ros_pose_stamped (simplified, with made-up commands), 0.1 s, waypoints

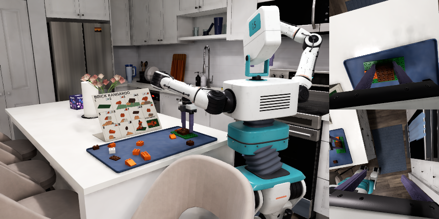R 355 -261 423, 0 0 -100, 0 -100 0, 128. L 463 192 34, 0 0 -100, -97 -23 0, 62. Base. Camera -1009 858 527, 92 -32 -22, -34 -94 -2
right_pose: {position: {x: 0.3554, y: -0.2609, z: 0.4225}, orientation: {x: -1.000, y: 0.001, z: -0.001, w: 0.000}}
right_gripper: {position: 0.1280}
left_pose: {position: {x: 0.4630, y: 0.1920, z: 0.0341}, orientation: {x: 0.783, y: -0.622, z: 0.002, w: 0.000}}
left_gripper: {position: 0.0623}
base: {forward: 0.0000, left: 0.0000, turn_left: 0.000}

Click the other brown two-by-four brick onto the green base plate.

right_pose: {position: {x: 0.3551, y: -0.2603, z: 0.4225}, orientation: {x: -1.000, y: 0.001, z: 0.000, w: 0.000}}
left_pose: {position: {x: 0.4630, y: 0.1919, z: 0.0305}, orientation: {x: 0.778, y: -0.628, z: 0.002, w: -0.001}}
left_gripper: {position: 0.0523}
base: {forward: 0.0000, left: 0.0000, turn_left: -0.001}
